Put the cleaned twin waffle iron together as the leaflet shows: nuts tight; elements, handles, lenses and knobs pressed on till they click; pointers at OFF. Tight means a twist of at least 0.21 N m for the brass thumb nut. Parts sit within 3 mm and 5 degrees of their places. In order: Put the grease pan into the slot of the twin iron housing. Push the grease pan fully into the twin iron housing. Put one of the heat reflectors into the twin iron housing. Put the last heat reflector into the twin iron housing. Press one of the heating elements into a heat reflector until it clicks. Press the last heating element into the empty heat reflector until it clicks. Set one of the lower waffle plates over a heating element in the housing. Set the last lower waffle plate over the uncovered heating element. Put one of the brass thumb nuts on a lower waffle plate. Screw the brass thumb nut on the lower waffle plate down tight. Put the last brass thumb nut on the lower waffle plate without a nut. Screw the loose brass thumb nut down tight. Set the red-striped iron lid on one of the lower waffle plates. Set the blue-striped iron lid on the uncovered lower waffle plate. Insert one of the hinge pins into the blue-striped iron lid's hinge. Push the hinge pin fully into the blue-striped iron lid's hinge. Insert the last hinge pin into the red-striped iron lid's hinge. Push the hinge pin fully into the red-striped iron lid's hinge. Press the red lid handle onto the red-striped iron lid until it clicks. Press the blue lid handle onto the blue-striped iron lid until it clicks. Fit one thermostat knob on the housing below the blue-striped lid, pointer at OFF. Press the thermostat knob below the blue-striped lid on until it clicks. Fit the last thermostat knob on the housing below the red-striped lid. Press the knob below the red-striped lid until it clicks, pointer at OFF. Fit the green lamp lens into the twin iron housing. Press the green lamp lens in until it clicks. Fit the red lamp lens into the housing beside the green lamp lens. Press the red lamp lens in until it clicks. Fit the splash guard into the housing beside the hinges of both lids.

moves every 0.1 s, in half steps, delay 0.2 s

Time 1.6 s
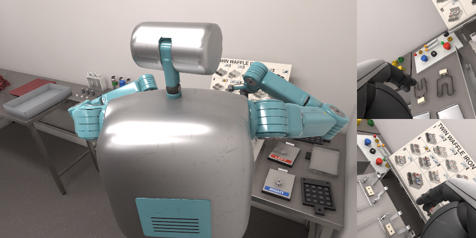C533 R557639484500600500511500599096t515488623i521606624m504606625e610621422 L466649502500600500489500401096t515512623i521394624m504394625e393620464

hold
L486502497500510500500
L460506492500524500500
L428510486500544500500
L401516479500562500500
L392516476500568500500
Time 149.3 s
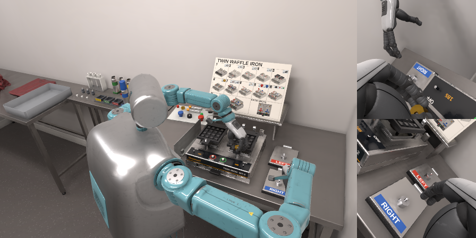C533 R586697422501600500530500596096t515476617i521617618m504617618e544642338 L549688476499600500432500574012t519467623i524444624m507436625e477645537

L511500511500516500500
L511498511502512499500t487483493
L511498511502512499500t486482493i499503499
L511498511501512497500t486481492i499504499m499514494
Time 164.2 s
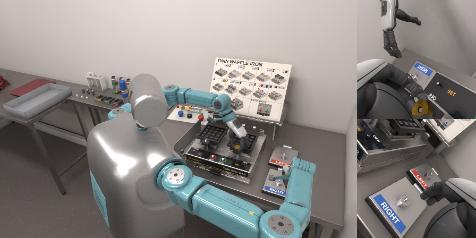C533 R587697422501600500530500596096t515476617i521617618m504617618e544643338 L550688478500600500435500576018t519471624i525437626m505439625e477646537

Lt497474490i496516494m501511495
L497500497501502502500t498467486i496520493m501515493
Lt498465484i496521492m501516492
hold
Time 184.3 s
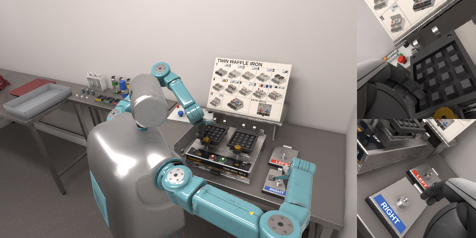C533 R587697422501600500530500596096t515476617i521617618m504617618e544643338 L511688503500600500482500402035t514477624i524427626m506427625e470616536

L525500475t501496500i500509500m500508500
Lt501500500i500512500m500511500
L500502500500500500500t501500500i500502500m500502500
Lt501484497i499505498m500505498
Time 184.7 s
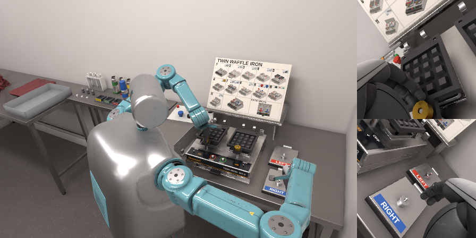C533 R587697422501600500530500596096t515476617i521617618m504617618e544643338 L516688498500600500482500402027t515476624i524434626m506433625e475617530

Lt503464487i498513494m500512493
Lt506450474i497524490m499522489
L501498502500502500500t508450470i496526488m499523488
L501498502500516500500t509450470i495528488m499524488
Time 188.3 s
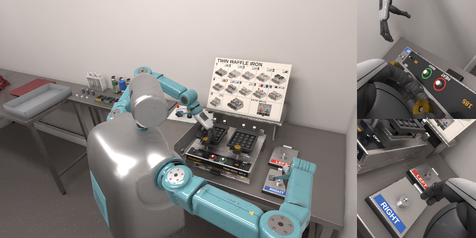C533 R587697422501600500530500596096t515476617i521617618m504617618e544643338 L516688498500600500426500567016t519469624i526437625m505438624e442627557

hold
hold
hold
L503500501500510500500t500459478i496524489m500518491
L503500501500520500500t502452471i496528486m500523488
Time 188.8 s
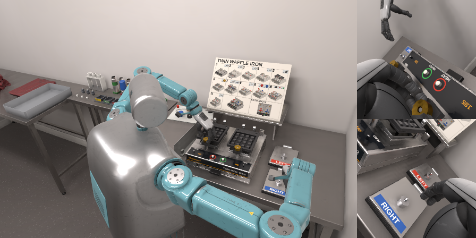C533 R587697422501600500530500596096t515476617i521617618m504617618e544643338 L515688498500600499423501563017t517469624i524437625m505437624e442626557

L503500501501524502500t502451469i496529485m500523487
L503498501502526499500m501523487
L505498502502526499500m503523486
L505498502500526500500
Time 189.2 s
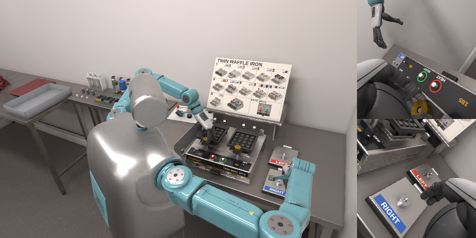C533 R587697422501600500530500596096t515476617i521617618m504617618e544643338 L515688498500600499434500575016t517469623i522437625m502439624e443629558

L503498503500526500500
L503498501502526499500
L503498501502516499500
hold
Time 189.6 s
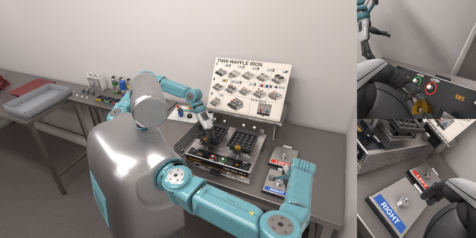C533 R587697422501600500530500596096t515476617i521617618m504617618e544643338 L515688498500600500449500586016t519468623i523436625m503439624e445633557

L503498501500502500500t499452469i497530485m502522487
hold
hold
L502498499502512499500t498452469e507498497
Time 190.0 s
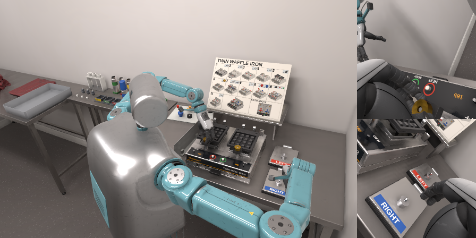C533 R587697422501600500530500596096t515476617i521617618m504617618e544643338 L515688498500600499451501587016t519468623i523436625m503439623e446633557

L502498499502522499500
L503498501500524500500
L503498501500526500500
L502498499502526499500t497452469
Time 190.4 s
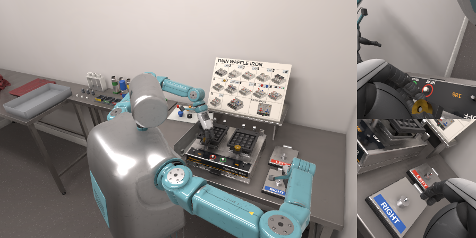C533 R587697422501600500530500596096t515476617i521617618m504617618e544643338 L516688498500600499462501592016t519468623i523436625m503439623e448635557

L502498499502526499500
L502498499500526500500
L502498499500526500500t496452470e519504493
L502498499502518499500
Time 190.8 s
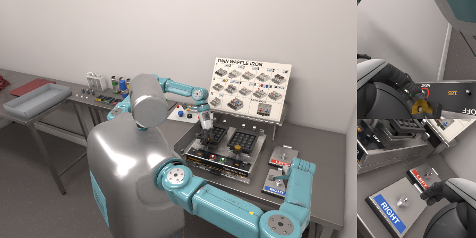C533 R587697422501600500530500596096t515476617i521617618m504617618e544643338 L516688498500600499479501598016t519468623i523436625m503439623e451637556

L500500500500500500500
hold
hold
hold
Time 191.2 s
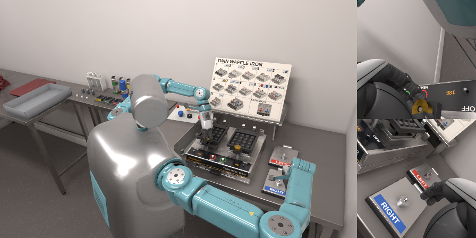C533 R587697422501600500530500596096t515476617i521617618m504617618e544643338 L516688498500600499482501598016t519468623i523436625m503439623e452637555

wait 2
Rt500501500
Rt500503502i501497503m501498502
Rt500507504i502493505m501494504
Rt500510505i502490506m502491506
Rt500509504i502491504m502491505
hold
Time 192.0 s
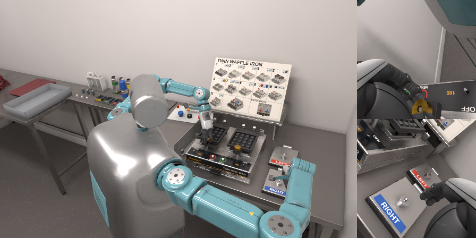C533 R587697422501600500530500596096t515480619i523613621m505614621e544643338 L516689498500600499482501598016t519468623i523436625m503439623e452637555

hold
Rt500501501
hold
hold
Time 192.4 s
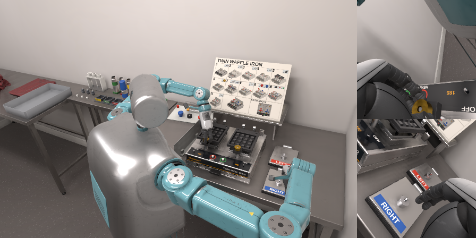C533 R587697422501600500530500596096t515488623i524606624m506607625e544643338 L516689498500600499482501598016t519468623i523436625m503439623e452637555

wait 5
R509504522500502500500t500510501i500490501m500494500 Lt496473489i498517494m502512494
R517506549500504500500t500516501i500484501m500488500 L500496500t500501500i500501500m500501500
R527510578500508500500t500515501i500485501m500488500 L500482500i500499500m500499500
R535512598500512500500t500513500i500487500m500488500 L498464505500500500500t499501500i500498500m500498500
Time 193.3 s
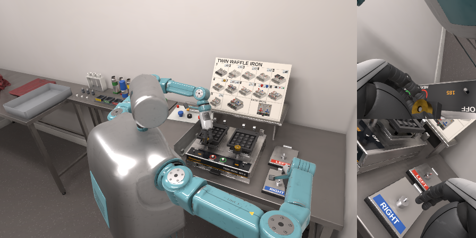C533 R588698425500600500531500595094t515492624i524600625m506604625e547642342 L516688498500600499482501598016t520469623i523436625m503439624e452637555

R540514611500512500500t500513500i500487500m500488500e554490608 L492446523500488500500t499501499m500498499
R542514617500512500500t500514500i500487500m500488500e547492617 L484438545500476500500t499504500i500497500m500497500
R544514620499512498500t500513500i500488500m500488500e536500623 L476436574500460500500t498509500i500493500m501492501
R542514621501514497500t500509500i500495500m500488500e524504626 L469438594500448500500t497507501i500495500m502493501
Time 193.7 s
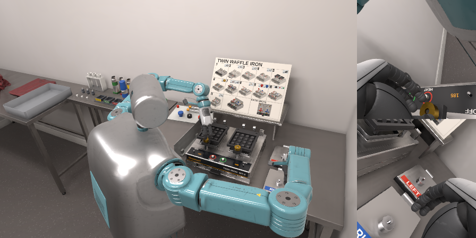C533 R596701446500600499538501593060t515510624i524582625m506588625e558641363 L515680501500600499476501597021t519471623i523433625m503436624e447633557

R541514619501514497500t500502500i500496500m500490500e513510630 L463444607500442500500t497505501m503495501
R541516615502512499500t500502500m500495500e501516633 L463450612501438502500m502498501
R539514603502510499500t500501500m500499500e492526626 L463454614501436502500
R533510588501510497500t501510498i499495499m500497499e480526613 L463456614502438499500t499500500m501499500
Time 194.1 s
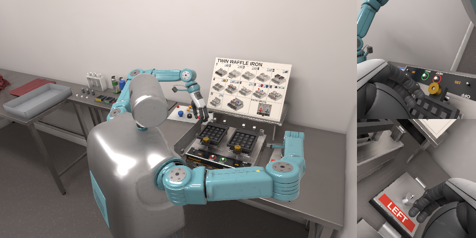C533 R605704472500600499546501589039t515520624i524574625m506574625e561643392 L508667522500600499441501581035t516478624i523428625m505429625e425629561

R521508558t500501500i500499500m500499500 L462458614503438501500
R513502533501504497500t500509499i500495500m500494499 L462460614501438502500
R509502512t499496501i500502501m500500501 L465468602500442500500
L471474585502452499500
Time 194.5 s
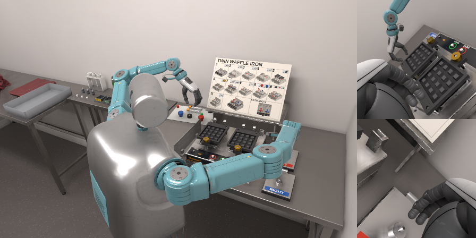C533 R611706488500600500551500586032t516524624i524571625m506572625e557647410 L500658547500600500411500545035t515479624i523428625m506428625e410629560

R500500500500500500500i500503500 L482482557503468501500
L490490534501482502500
L497496514
hold
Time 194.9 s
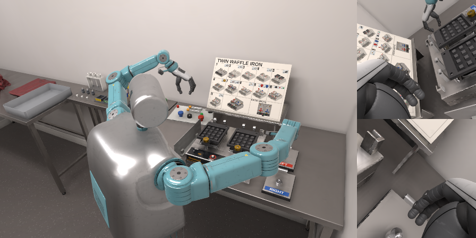C533 R611706489500600500552500585035t515522624i524572625m506572626e557647411 L494653563500600500401500515035t515479624i523428625m506428625e405630560

R500500500
hold
R500504500
R501518502
R501532502
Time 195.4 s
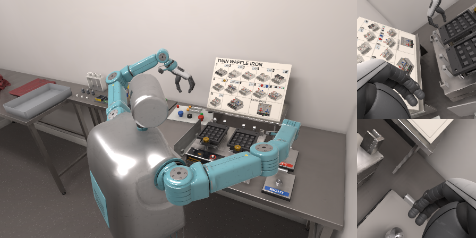C533 R611706489500600500552500585036t515521624i524572625m506572626e557648411 L494652564500600500401500514035t515479624i523428625m506428625e405630560

R500538500 L500500500500498500500
R502536499
R500534500
R500528500
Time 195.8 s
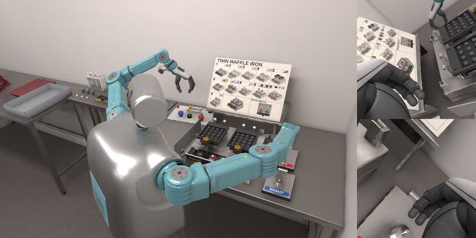C533 R611712489500600500552500585036t515521624i524572625m506572626e556652412 L494652564500600500401500513035t515479624i523428625m506428625e405630560

R500516500
hold
Rm500501500
R500502500t501504500i500498500m500497500
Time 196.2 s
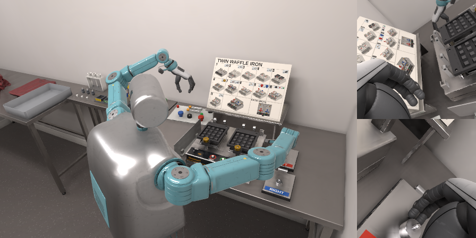C533 R611717489500600500552500585036t515521624i524572625m506572626e556654413 L494652564500600500401500513035t515479624i523428625m506428625e405630560

Rt501510500i500492500m500491500
Rt500513500i500488500m500488500
Rt500511500i500488500m500489500
Rt501511497i499496499m500495498
Rt502523491i498492496m499491494
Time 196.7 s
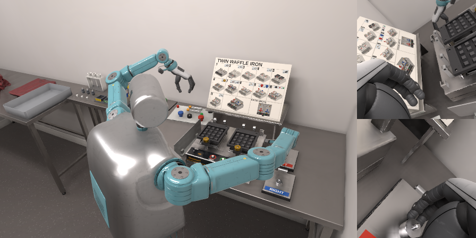C533 R611717489500600500552500585022t515528625i524565626m506565626e556654413 L494652564500600500401500513035t515479624i523428625m506428625e405630560

Rt504534485i497488494m499486492
Rt504532486
Rt504533486i498484495m500483493
Rt504532487
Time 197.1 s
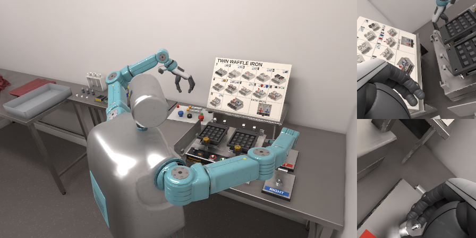C533 R611717489500600500552500586020t515530624i524565625m506564625e556655413 L494652564500600500401500513035t515479624i523428625m506428625e405630560

hold
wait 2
R500484500
R500464500
R498438501
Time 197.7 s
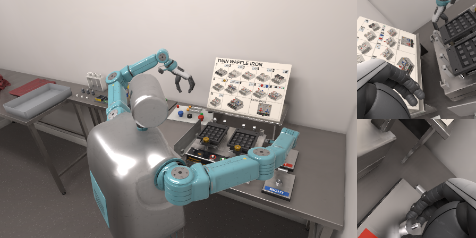C533 R611717489500600500552500585019t515530624i525565625m507564625e556654413 L494652564500600500401500513035t515479624i523428625m506428625e405630560

R493420503
R485404506e508440482 L498500501
R476398510e505436481
R462400513502500499500e503436480 Le499494498
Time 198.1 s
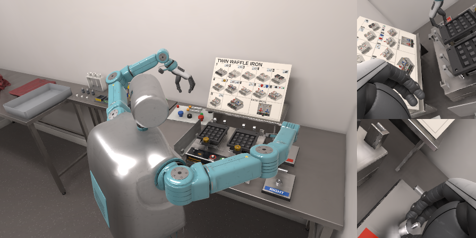C533 R610705489500600499552501585019t515531624i525565625m507565626e558645410 L494652564500600500401500513035t515479624i523428625m506428625e405630560

R449408514e499442477
R438416518502498499500e495442483
R429428522
R420440525502500499500
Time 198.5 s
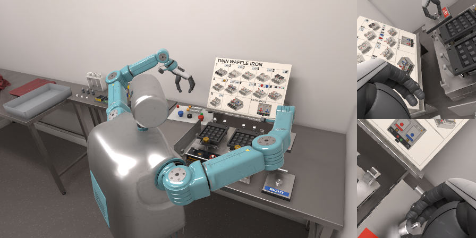C533 R602684492500600500552500585019t516531624i525565625m507565626e558632406 L494652564500600500401500513035t515479624i523428625m506428625e405629560

R412452527
R407462526502498499500
R404472530502498499500e483460507
R402480530
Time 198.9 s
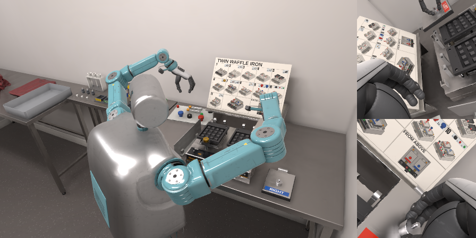C533 R584673497501600501552499586019t516531624i525565625m507565626e555623405 L494652564500600500401500513035t515479624i523428625m506428625e405629560

R402488530502500499500
R402494528504500499500
R402500528
R402504530503498501500e475478536
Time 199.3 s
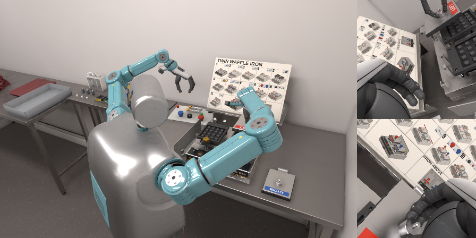C533 R563670504502600502551497586019t516531624i525565625m507565626e551616410 L494652564500600500401500513035t515479624i523428625m506428625e405630560

R404508530503498501500
R408514528502498499500
R413516526t504531487i497483494m498482492
R426516521504500499500
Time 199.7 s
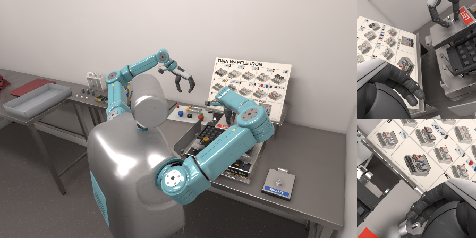C533 R542672510502600503550496586019t516531624i525565625m507565626e546613418 L494652564500600500401500513035t515479624i523428625m506428625e405629560

R444514516
R465512510e483496522
R479508506
R490502502
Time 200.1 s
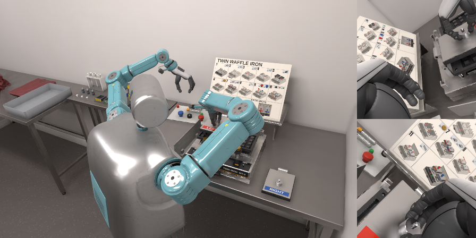C533 R528677515503600505550495586019t517531624i525565625m506563626e541613425 L494653564500600500401500513035t515479624i523428625m506428625e405629560

hold
hold
hold
R502496499500496500500
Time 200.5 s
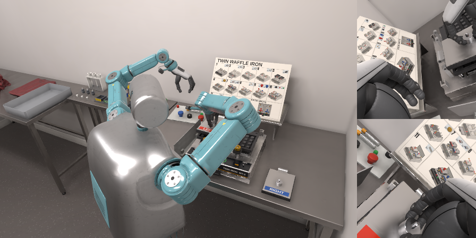C533 R526678515503600505550495586019t517531624i525565625m506563626e541613426 L494652564500600500401500513035t515479624i523428625m506428625e405629560

R501496497501492502500
R501496497503490503500
R501494497503490503500
hold
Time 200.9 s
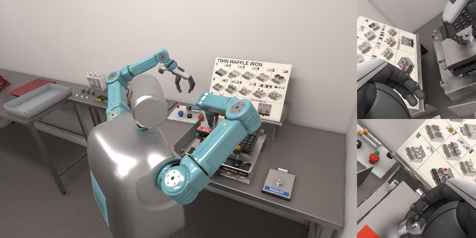C533 R526678515501600505547495588019t517531624i525565625m506563626e543614425 L494653564500600500401500513035t515479624i523428625m506428625e405629560

R499496498
hold
hold
hold
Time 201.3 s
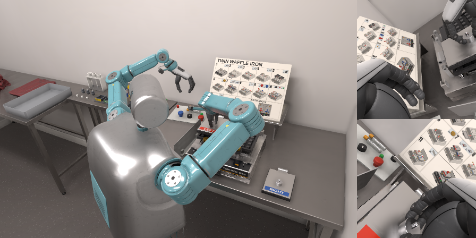C533 R526678515500600506544495590019t517531624i525565625m506563626e543614424 L494653564500600500401500513035t515479624i523428625m506428625e405630560

R500498500499500498500t501531487i496482494m500484492
R500500500
R498504501
R497506499
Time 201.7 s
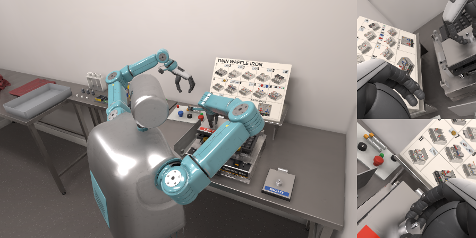C533 R526678515501600505544495590019t517530624i525565626m506563626e543614424 L494653564500600500401500513035t515479624i523428625m506428625e405630560

R499508498
R499508498
R500508500
R500508500
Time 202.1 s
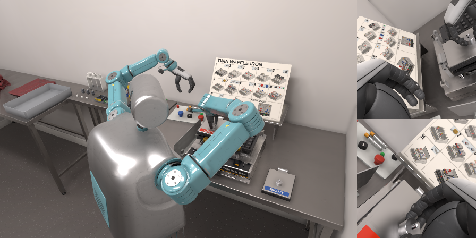C533 R526680515501600505544495590019t516530624i524565626m506563626e543615425 L494653564500600500401500513035t515479624i523428625m506428625e405629560

R499508498
R499510498
R499510498
R499510498
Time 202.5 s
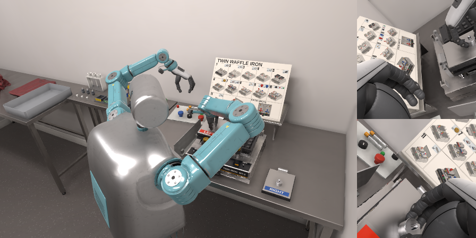C533 R526682515501600506544494590019t516530624i524565626m506563625e544616425 L494653564500600500401500513035t515479624i523428625m506428625e405629560

R500500500
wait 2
R500502500t500517495i498491497m500492497
R500500500t500501500i500499500m500499500
Rt500499500i500501500m500501500
R500496500t500498500i500502500m500502500
R500482500i500502500m500502500
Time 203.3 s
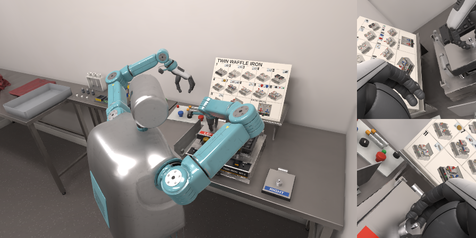C533 R526684515501600505544495590021t516529625i525566626m506564626e544617425 L494652564500600500401500513035t515479624i523428625m506428625e405629560

R502464499t500501500i499500500m500500499e493476492
R509454490t500495500i500505500m500505500
R522454479497500499500t499493500i500506500m500507500
R547468451i500505500m500506500
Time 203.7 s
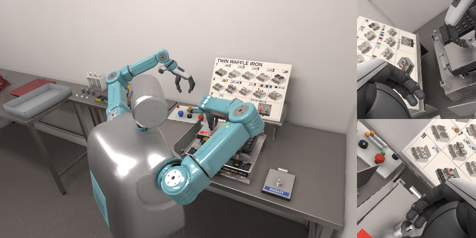C533 R527678515501600505544495590024t516528625i524567626m506566625e543613423 L494653564500600500401500513035t515479624i523428625m506428625e405630560

R572488426498502501500t499497500
R587506411498504501500e543506403
R592518405498504501500e538512396
R590526406e532520397
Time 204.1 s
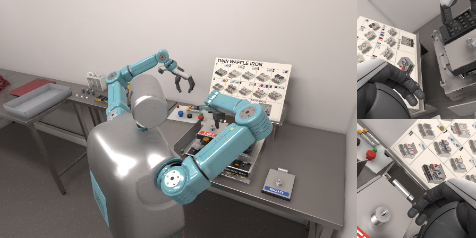C533 R538673502501600504545496589037t515521625i524573626m506572625e550613407 L494652564500600500401500513035t515479624i523428625m506428625e405629560

R590534406496502501500
R590538408496504501500
R589542409e512538411
R587546410497502499500e505538416
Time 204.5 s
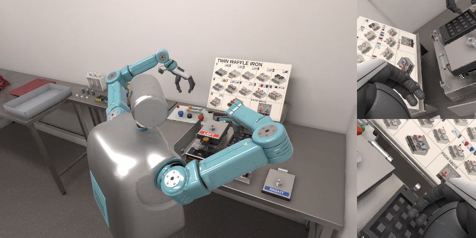C533 R558679482500600503546497588037t515521625i524573626m506572625e556619385 L494653564500600500401500513035t515479624i523428625m506428625e405629560

R587548411497502499500e499536423
R586556412498504501500
R581560416498504501500
R571564429
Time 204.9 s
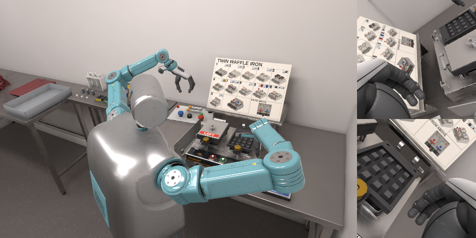C533 R577689462500600502548498588037t515521625i524573626m506572625e557627367 L494652564500600500401500513035t515479624i523428625m506428625e405629560

R555562444497502499500
R533548465
R516532485
Re501500502
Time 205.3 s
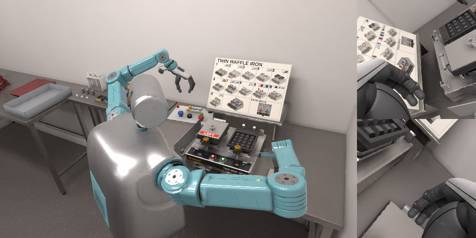C533 R590703448500600500550500587037t515521625i524573626m506572625e556635360 L494652564500600500401500513035t515479624i523428625m506428625e405629560

R500504500
hold
hold
R498516501
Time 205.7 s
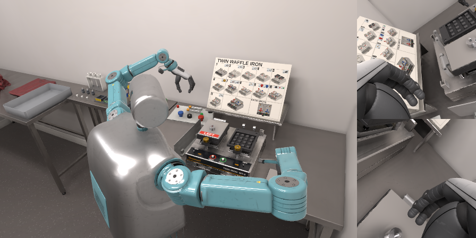C533 R591706447500600500550500587037t515521625i524573626m506572625e556635361 L494652564500600500401500513035t515479624i523428625m506428625e405629560

R498534501
R500540500499500503500
R500538500
R500534500
